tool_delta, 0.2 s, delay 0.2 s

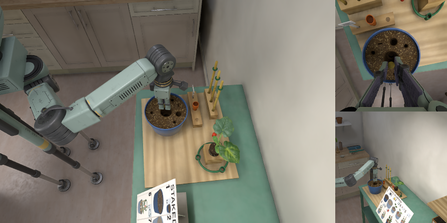R -37 703 442, 0 100 0, -13 0 -99, 16. Base. Camera 881, -3 87 50, 100 4 0

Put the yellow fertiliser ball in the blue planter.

R501500524500500500495 B500500500
